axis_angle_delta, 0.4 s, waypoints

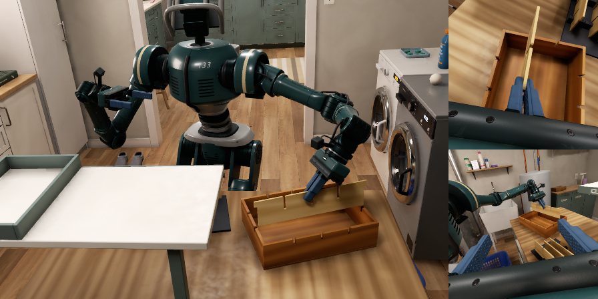R 354 -67 1177, -4 100 -7, 100 5 9, 110. L 478 530 1012, 42 -46 -78, -79 -61 -7, 4. Base. Camera 1417 771 1632, -80 -41 -44, -42 90 -7

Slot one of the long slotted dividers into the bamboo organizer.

right position: 0.0 0.0 0.0
left position: 0.2 -0.2 -3.1; rotation: 0.83 0.35 -0.43 0.6; gripper: 0.0
base: 0.0 0.0 0.0
